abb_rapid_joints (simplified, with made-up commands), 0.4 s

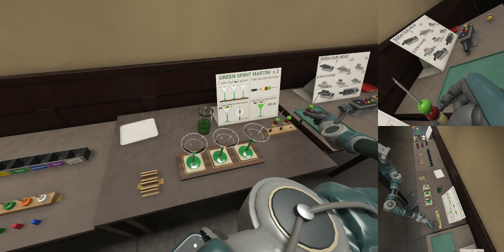R joints 85 127 -118 80 141 18 42, 152 -849 981, 86 -38 -35, -42 -91 -3, 6, tips 15 33 124, 16 62 125, 7 45 62, -10 42 56, -22 42 51. Torso joints 695. Base. Head -38 46. Camera 112 -57 1418, 55 -42 -72, -61 -79 0
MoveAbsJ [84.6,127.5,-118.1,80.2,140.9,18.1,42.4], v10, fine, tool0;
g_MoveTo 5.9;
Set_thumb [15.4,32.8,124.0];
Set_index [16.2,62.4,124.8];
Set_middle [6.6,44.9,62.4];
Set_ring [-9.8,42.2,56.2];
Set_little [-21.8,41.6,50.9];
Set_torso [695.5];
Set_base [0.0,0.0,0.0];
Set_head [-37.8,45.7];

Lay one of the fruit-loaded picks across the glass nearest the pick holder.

MoveAbsJ [53.2,133.9,-101.8,88.3,152.9,6.2,42.4], v400, fine, tool0;
g_MoveTo 0.0;
Set_thumb [16.3,42.4,121.4];
Set_index [17.4,53.3,122.2];
Set_middle [6.6,45.0,62.3];
Set_ring [-9.9,42.4,56.0];
Set_little [-21.4,41.6,50.7];
Set_base [0.0,0.2,0.0];
Set_head [-37.6,45.8];
